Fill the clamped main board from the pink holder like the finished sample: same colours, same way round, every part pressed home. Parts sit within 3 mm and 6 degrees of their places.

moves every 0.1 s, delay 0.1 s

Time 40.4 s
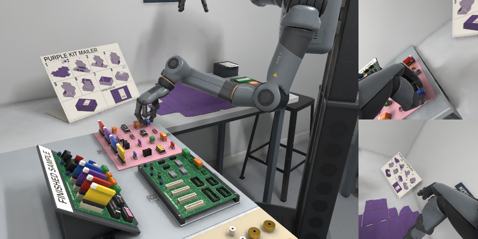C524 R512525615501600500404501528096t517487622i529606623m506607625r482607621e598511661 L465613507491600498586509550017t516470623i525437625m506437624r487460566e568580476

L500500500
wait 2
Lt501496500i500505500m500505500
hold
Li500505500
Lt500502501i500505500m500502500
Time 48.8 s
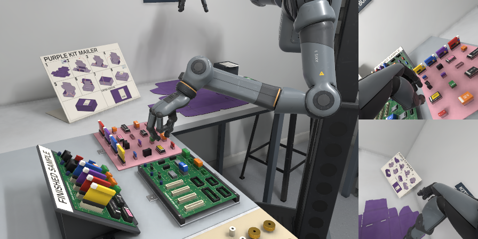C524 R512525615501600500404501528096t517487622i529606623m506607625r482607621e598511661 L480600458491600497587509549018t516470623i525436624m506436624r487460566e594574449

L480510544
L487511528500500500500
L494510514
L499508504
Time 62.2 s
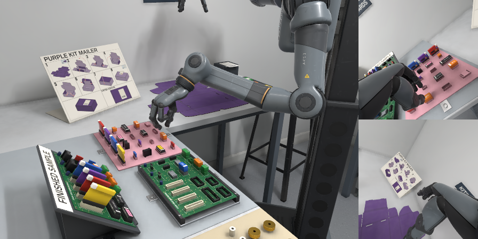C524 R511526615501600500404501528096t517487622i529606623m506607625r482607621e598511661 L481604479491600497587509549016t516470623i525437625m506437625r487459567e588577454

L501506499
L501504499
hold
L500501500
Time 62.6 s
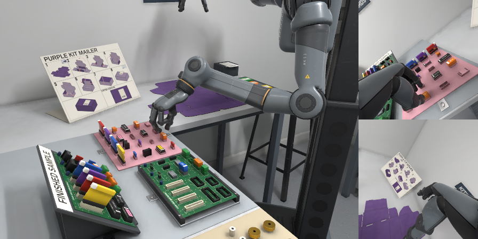C524 R512525615501600500404501528096t517487622i529606623m506607625r482607621e598511661 L481606479491600497587509549017t516470623i525436625m506437625r487459567e588577455

hold
hold
hold
L501506500500498500500
L501512501500497500500
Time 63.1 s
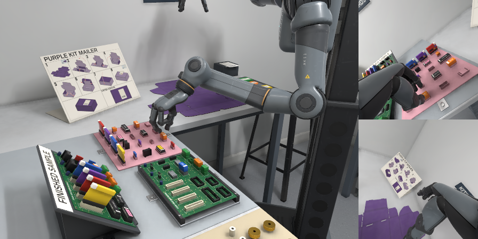C524 R512525615501600500404501528096t517487622i529606623m506607625r482607621e598511661 L481607479491600497587509549017t516470623i525436625m506437625r487459567e588577455

L500513501
L500509500
L500506500
L500504500
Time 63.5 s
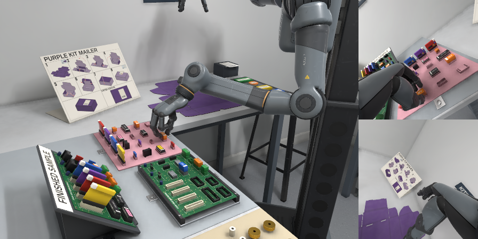C524 R512525615501600500404501528096t517487622i529606623m506607625r482607621e598511661 L481612479491600497585509551017t516470623i525436625m506437625r487459567e589578456

hold
L500501500
hold
hold
hold
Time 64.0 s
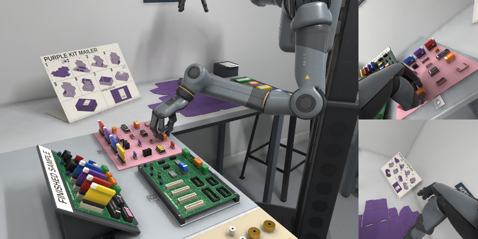C524 R512525615501600500404501528096t517487622i529606623m506607625r482607621e598511661 L481612479491600497586509551017t516470623i525436625m506437625r487459567e589578457

Lt501496500i500505500m500505500
hold
Li500505500m500505500
Lt500502501i499505500m500501500
Lt500498499i500502499m500502499
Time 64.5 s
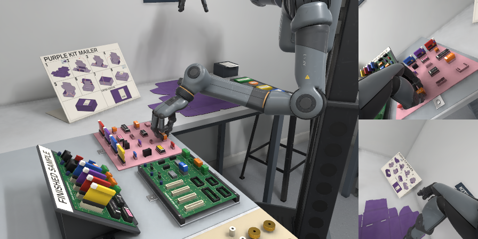C524 R512525615501600500404501528096t517487622i529606623m506607625r482607621e598511661 L481612479491600497585509551011t517467623i525440625m506441625r487459567e589578457

Lt501492498i500503499m500504498r500500498
Lt501487496i500504498m500506497r500500497
Lt501487496i500505498
L501496500i500506498m500506498r500500497
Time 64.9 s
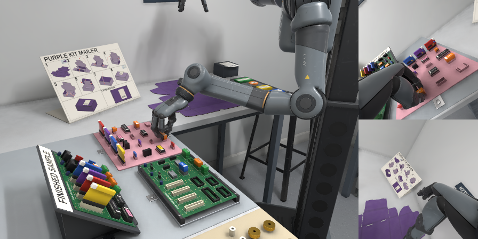C524 R512525615501600500404501528096t517487622i529606623m506607625r482607621e598511661 L481612479491600497586509551008t517466623i525441625m506441624r487459565e589578456

L501488498r500500497
L502481489
L503476474r500500497
L505478459e511489478
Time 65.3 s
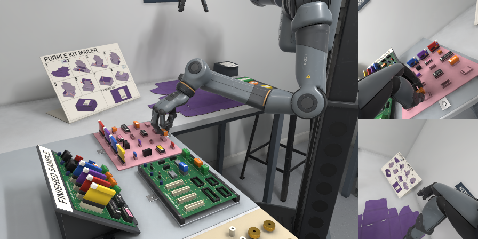C524 R512525615501600500404501528096t517487622i529606623m506607625r482607621e598511661 L482607476491600497586509551008t517466623i525441624m506442625r487459562e589577456

L507483447500501499500
L508488440r500499497
L509493439501501500500
L509497438
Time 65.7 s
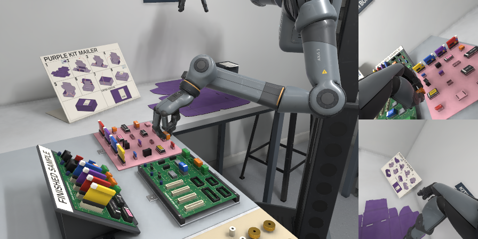C524 R512525615501600500404501528096t517487622i529606623m506607625r482607621e598511661 L484600457491600497586509550008t517466623i525441624m506442625r487459559e596572446

L509500438500502500500
L509504442r500499499e516482481
L508508449
L505510462
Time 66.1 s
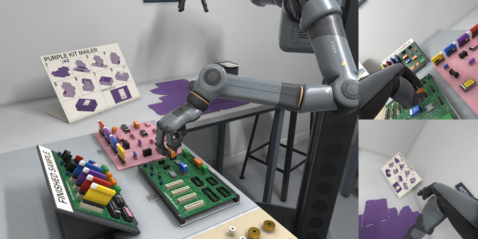C524 R512525615501600500404501528096t517487622i529606623m506607625r482607621e598511661 L489600428491600498588508548008t517466623i525441624m506442625r487458557e604565438

L503511479500501500500
L501509492
L500506499
L499504501
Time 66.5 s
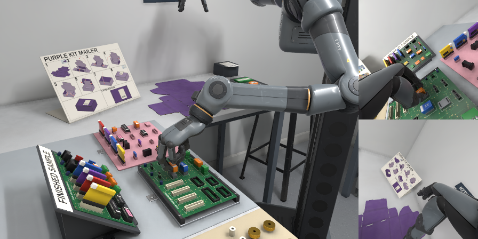C524 R512525615501600500404501528096t517487622i529606623m506607625r482607621e598511661 L490604420491600499588508547008t517466623i525441624m506442625r486457556e606562436

hold
L500501500
L500501500
hold
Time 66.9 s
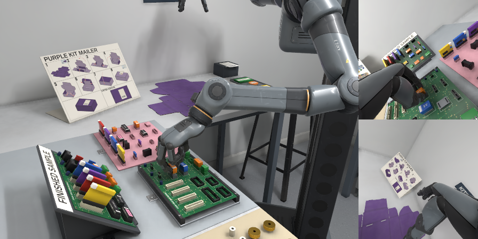C524 R512525615501600500404501528096t517487622i529606623m506607625r482607621e598511661 L490605420491600499588508547008t517466623i525441624m506442625r486457556e606563436

hold
hold
L500500500499500500500
L501501500499501500500
hold
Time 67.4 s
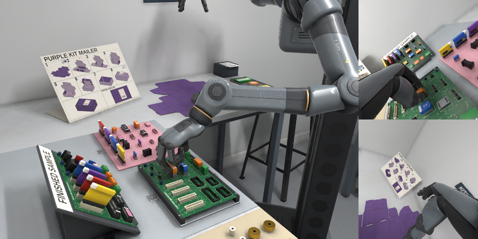C524 R512525615501600500404501528096t517487622i529606623m506607625r482607621e598511661 L490606420491600498588509547008t517466623i525441624m506442625r486457556e606563436

L500501500
L500502501
L500503501
L500504500
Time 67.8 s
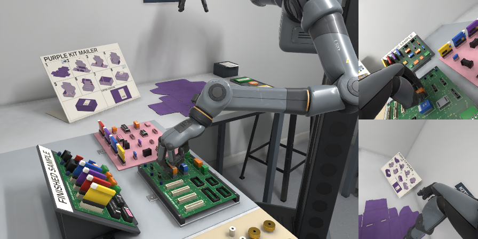C524 R512525615501600500404501528096t517487622i529606623m506607625r482607621e598511661 L490606421491600498588509546008t517466623i525441624m506442625r486457556e606563436

L500504500
L500505500
L500506500
hold
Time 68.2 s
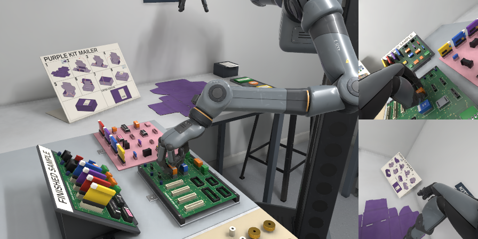C524 R512525615501600500404501528096t517487622i529606623m506607625r482607621e598511661 L490606420491600498588509546008t517466623i525441624m506442625r486457556e606563437

hold
hold
L500508500t503480493i499511496m500511495r500500501
L500510500t505468485i499517493m500516491
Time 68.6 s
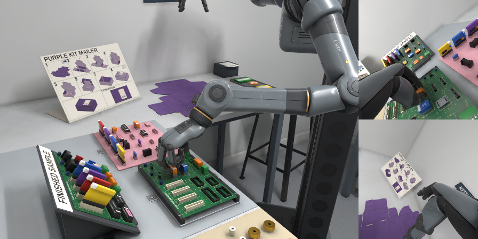C524 R512525615501600500404501528096t517487622i529606623m506607625r482607621e598511661 L490607420491600497588509546008t517466623i525441624m506442624r486457556e606563437

L501512500t505466483i499518492m500517491
L501514500t505466483
L501515500i499518492r500500499
L501517500
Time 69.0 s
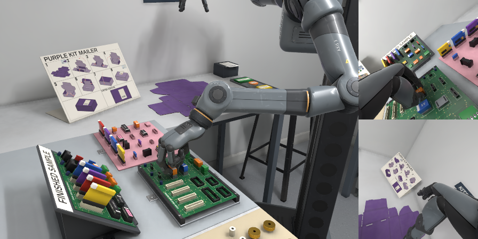C524 R512525615501600500404501528096t517487622i529606623m506607625r482607621e598511661 L490607421490599497588510546006t517464622i525442624m506442624r486457557e606563437

hold
hold
L500510499
L501506499
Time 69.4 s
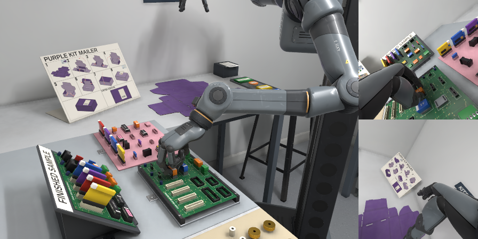C524 R513525615501600500404501528096t517487622i529606623m506607625r482607621e598511661 L490608421490599497588510546006t516464622i525442624m506442624r486457556e606564437

L500504499
L500502499
L501501499
hold
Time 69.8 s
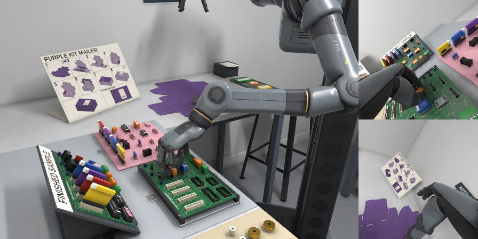C524 R512525615501600500404501528096t517487622i529606623m506607625r482607621e598511661 L490608421491600498588509546006t516465622i525442624m506442624r486457556e606564437

hold
Lt502482493i499509496m500509496
L500501500t500499500i500501500m500501500
Lt500501500i500499500m500499500
Lt500501500i500499500m500499500
Lt500501500i500498500m500498500
Lt500502500i500498500
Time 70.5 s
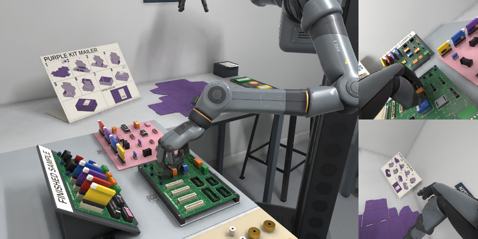C524 R512525615501600500404501528096t517487622i529606623m506607625r482607621e598511661 L490608421491600498588509546010t517467623i525440625m506440624r486457556e606563437

Lm500498500
Lt500503500
L501499499
L501494500
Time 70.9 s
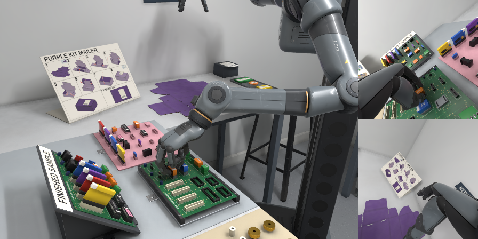C524 R512525615501600500404501528096t517487622i529606623m506607625r482607621e598511661 L489608421491600498588508546012t517467622i525438625m506438624r486457556e606563437

L500490500t499503500
L500487500r500500501
L500490500t500500501r500501505
L500495500m500499500
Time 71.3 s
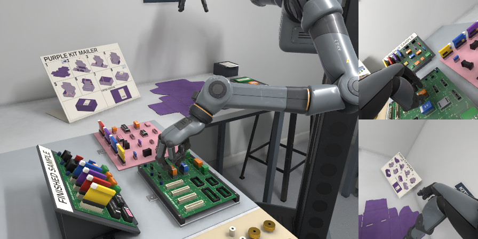C524 R512525615501600500404501528096t517487622i529606623m506607625r482607621e598511661 L490603420491600498588509546016t516470622i525438625m506438624r486458557e606563436

Li500499500r500501505
Lr500501505
Lr500501505
L497498505500503500500t500506500i501494500m500494500
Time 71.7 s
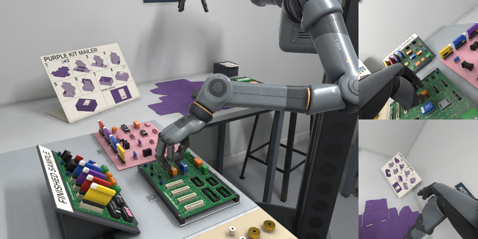C524 R512525615501600500404501528096t517487622i529606623m506607625r482607621e598511661 L490603421491600498588509546016t517469624i525437625m506437624r487459564e606562436

L492496513500508500500t500511500i501489500m500489500
L485495525500515500500t500516500i501485500m500484500r500500501
L478496537500522500500t500516500i501485500m500485500e482490485
L472496547500527500500e474488482
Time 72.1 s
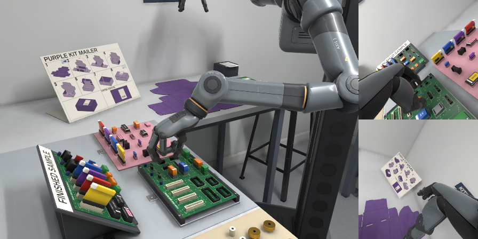C524 R512525615501600500404501528096t517487622i529606623m506607625r482607621e598511661 L485601428491600499595509531040t517481624i526424625m506424624r487460566e604561434

L469498553500530499500
L469499556500532499500
L468499557500533500500
L468500557500533500500
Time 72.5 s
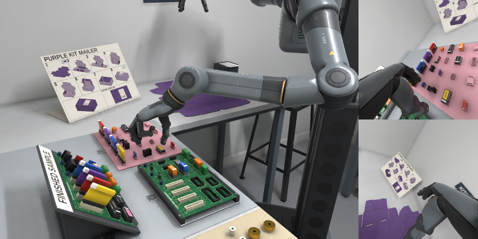C524 R512525615501600500404501528096t517487622i529606623m506607625r482607621e598511661 L472601451493600501599507487056t516489624i527417625m506417624r487460567e590556427

L468501557500533499500
L468502557501533499500
L468503557501533499500
L470505556500531499500
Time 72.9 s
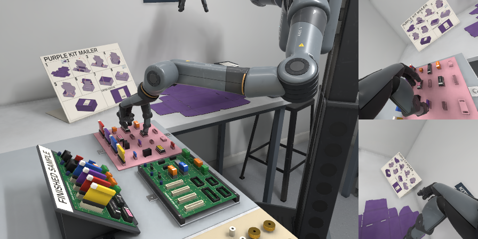C524 R512525615501600500404501528096t517487622i529606623m506607625r482607621e598511661 L459602475496600504582506443056t516490624i527417625m506417624r487460567e566551427

L472506553500529500500
L478506544500524500500
L485506530500517500500
L493506515500509500500
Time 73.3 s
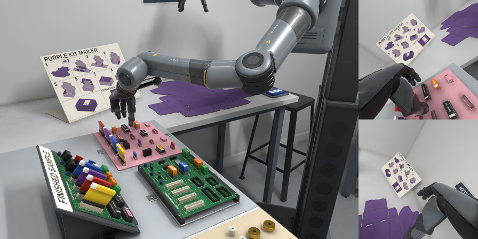C524 R512526615501600500404501528096t517487622i529606623m506607625r482607621e598511661 L448605495498600504554504416056t516490624i527417625m506417624r487460567e544550440

L498506505
L500504501
L500503500500500500500
hold
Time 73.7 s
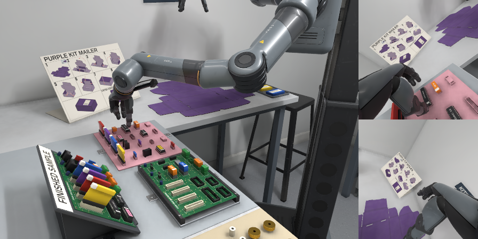C524 R512525615501600500404501528096t517487622i529606623m506607625r482607621e598511661 L446607497498600504550505413056t516490624i527417625m506417624r487460567e540551444

hold
L500500500
L501500499
hold
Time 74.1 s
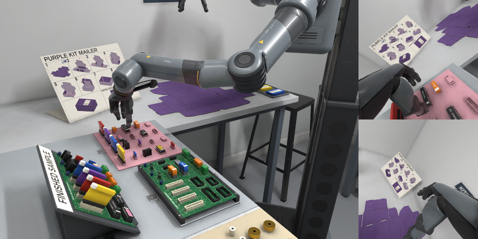C524 R512525615501600500404501528096t517487622i529606623m506607625r482607621e598511661 L446607497499600504550504413056t516490624i527417625m506417624r487460567e540551445

hold
hold
L501506500
L502513499501500500500
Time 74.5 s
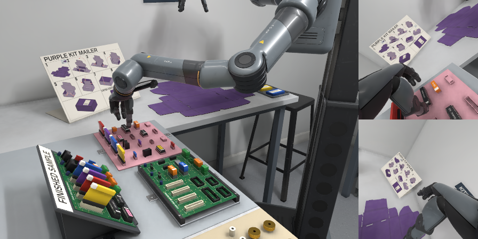C524 R512525615501600500404501528096t517487622i529606623m506607625r482607621e598511661 L446607497499600504550504413056t516490624i527417625m506417624r487460567e540551444

L502514499
L501511500
L501507500
L501504500
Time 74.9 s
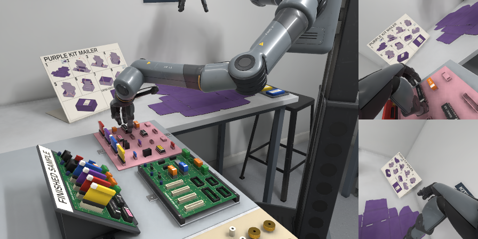C524 R512525615501600500404501528096t517487622i529606623m506607625r482607621e598511661 L447613497499600505550505413056t516490624i527417625m506417624r487460567e541553446

L500502500
hold
L500501500
hold
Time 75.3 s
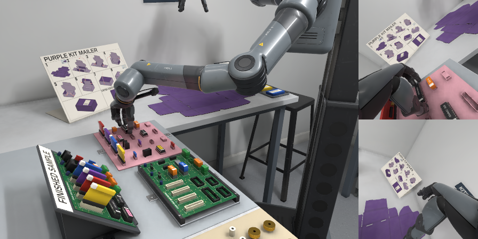C524 R512525615501600500404501528096t517487622i529606623m506607625r482607621e598511661 L447613497499600505550505413056t516490624i527417625m506417624r487460567e541553446

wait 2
Lt500493500i500505500m500505500
hold
Li500505500m500505500
Lt500501500i500505500m500499500
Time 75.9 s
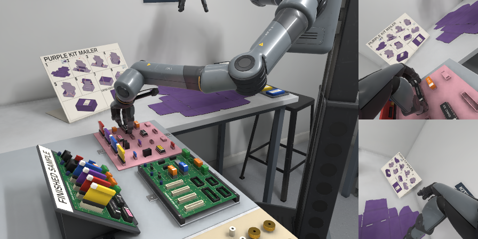C524 R512525615501600500404501528096t517487622i529606623m506607625r482607621e598511661 L447614497499600505550505413049t517486624i527421625m506420624r487460567e541553446

Lt500501500i500505500
Lt500499500i500501500m500501500
Lt501493500i500501500m500504500r500500499
Lt501488498i500503499m500506499r500500497
Lt501485498i500505499m500506499
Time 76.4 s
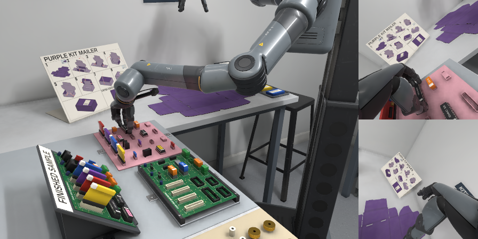C524 R512525615501600500404501528096t517487622i529606623m506607625r482607621e598511661 L447614497499600505550505413048t516486624i526423625m506420625r487460567e541553446

Lt501487498i500505499r500500497
L500495499t501487498i500506499m500508498r500500497
L502488497r500500497
L508482487i500504500m500509498r500500497
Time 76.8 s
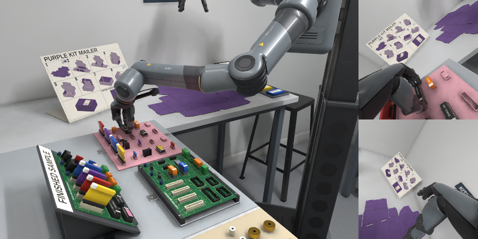C524 R512525615501600500404501528096t517487622i529606623m506607625r482607621e598511661 L447613497499600505549505413044t516483623i526425624m506420625r487459563e541553446

L517481473t501487498m500510498r500500497
L526483460
L532486452t500487498r500499497
L534489449
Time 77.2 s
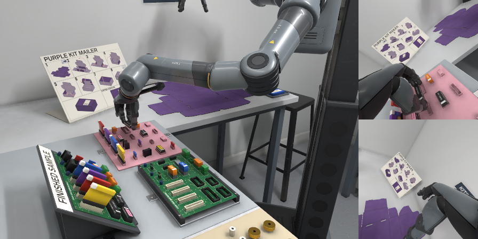C524 R512526615501600500404501528096t517487622i529606623m506607625r482607621e598511661 L454606487498600505550505413042t517483623i526428624m506420625r487459559e548550436

L535492448
L535494447r500499499
L535496447
L535497447
